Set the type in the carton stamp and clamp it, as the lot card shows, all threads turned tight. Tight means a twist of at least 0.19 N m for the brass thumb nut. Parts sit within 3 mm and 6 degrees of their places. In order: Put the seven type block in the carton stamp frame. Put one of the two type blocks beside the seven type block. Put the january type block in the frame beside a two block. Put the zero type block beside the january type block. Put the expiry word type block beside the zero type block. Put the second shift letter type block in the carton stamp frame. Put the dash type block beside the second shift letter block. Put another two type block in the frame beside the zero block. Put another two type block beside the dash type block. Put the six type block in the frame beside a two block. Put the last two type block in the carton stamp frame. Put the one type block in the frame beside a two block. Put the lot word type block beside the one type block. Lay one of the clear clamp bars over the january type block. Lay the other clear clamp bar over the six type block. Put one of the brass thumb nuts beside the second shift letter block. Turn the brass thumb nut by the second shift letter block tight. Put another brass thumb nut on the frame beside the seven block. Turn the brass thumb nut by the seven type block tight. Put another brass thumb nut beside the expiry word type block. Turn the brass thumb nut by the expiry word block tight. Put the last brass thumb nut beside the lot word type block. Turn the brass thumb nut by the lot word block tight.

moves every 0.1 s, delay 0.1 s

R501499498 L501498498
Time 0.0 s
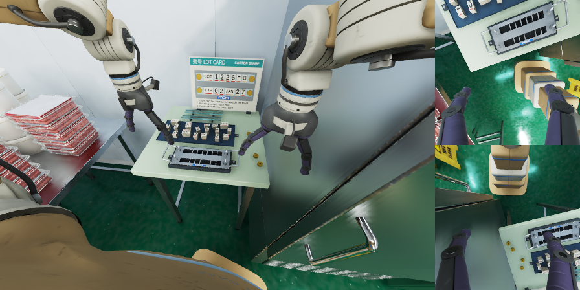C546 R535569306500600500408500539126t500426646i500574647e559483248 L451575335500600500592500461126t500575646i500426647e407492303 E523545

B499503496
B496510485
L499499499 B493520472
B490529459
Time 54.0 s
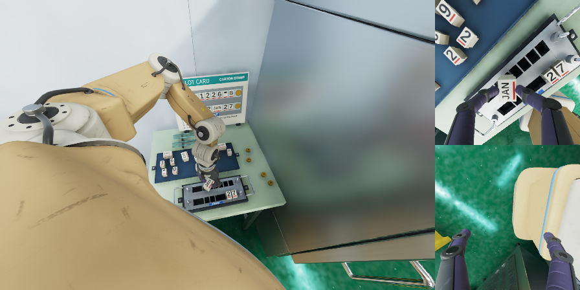C551 R556733176500600500427500568126t500426646i500574647e574609176 L495651319500600500581500441027t500522646i500478646e463550352 E543550

L524500476499550499500i500512496
L519503480500539500500t500493498
L514506486500527500500t500492497i500513496
L508505492500514500500t500491497i500514495
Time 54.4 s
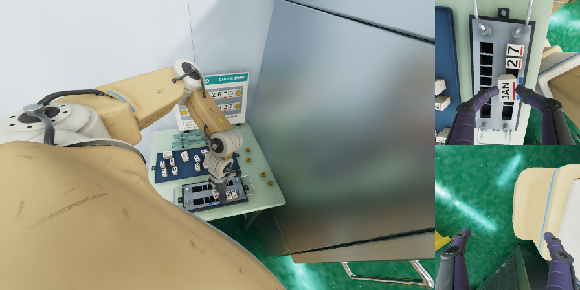C551 R555733176500600500427500568126t500426646i500574647e573609176 L504653310500600500527500404027t500522646i500478646e479551347 E543550

hold
L499499500500500499500t500490497i500515495
L498499500
Lt500489497i500516495
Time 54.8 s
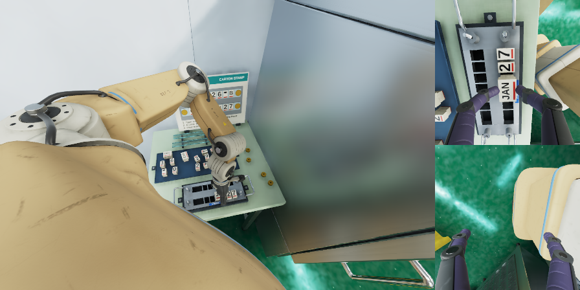C551 R555733176500600500427500568126t500426646i500574647e573609176 L506654309500600500520500402027t500522646i500478646e482553346 E543550

L499499499500500500500
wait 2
Lt500491497i500514496
Lt500492497i500512496
L499499500
L498499500t500493498i500511497
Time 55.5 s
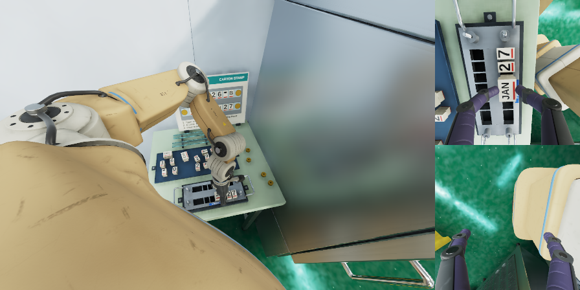C551 R555733176500600500427500568126t500426646i500574647e573609176 L506654309500600500520500402027t500522646i500478647e482553346 E543550

L498499500i500512497
Lt500491497i500513496
hold
Lt500492497i500512496
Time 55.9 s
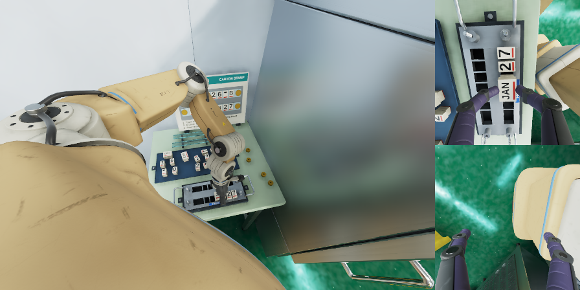C551 R555733176500600500427500568126t500426646i500574647e573609176 L505654309500600500520500402027t500522646i500478647e481553346 E543550

L500499500t500493498i500511497
L502500500500500501500
Lt500492498i500512496
hold
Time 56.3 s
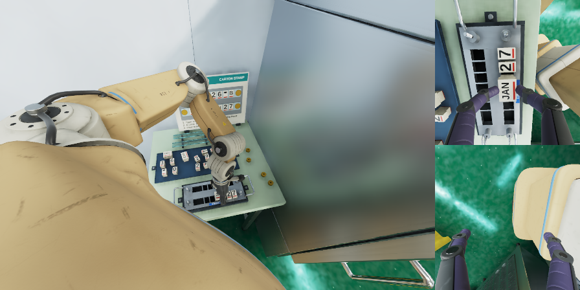C551 R555733176500600500427500568126t500426646i500574647e573609176 L506654309499600500520500402027t500522646i500478647e482553346 E543550

L499499499
hold
Lt500493498i500510497
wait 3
L500499499
L500500499
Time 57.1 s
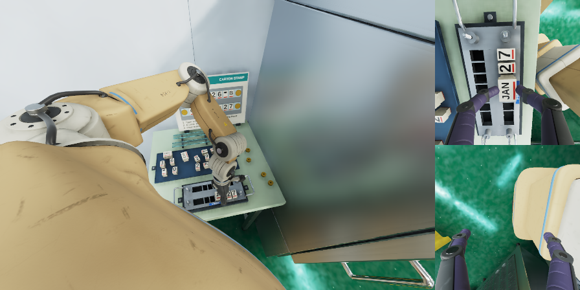C551 R555733176500600500427500568126t500426646i500574647e573609176 L506655309499600500520500402027t500522646i500478647e482553346 E543550

L500502500
L499504500
L499504500
L499504499
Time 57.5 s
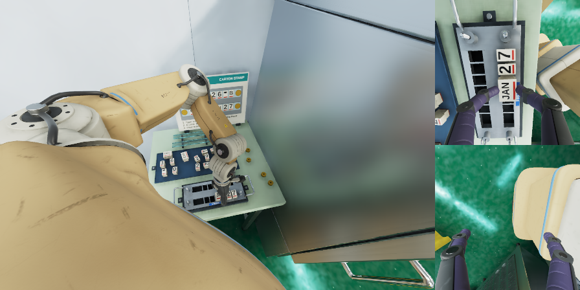C551 R555733176500600500427500568126t500426646i500574647e573609176 L506656309499600500520500402027t500522646i500478647e482554345 E543550

L499504499
L499504500
L499504500
L499503499
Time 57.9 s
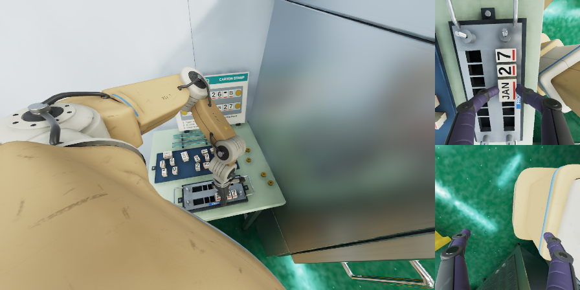C551 R555733176500600500427500568126t500426646i500574647e573609176 L506659309499600500520500402027t500522646i500478647e482556345 E543550

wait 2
L500499500t500497499i500505499
Lt500501500i500501500
L499498499t500502500i500498500
L498497500t500503500i500496500
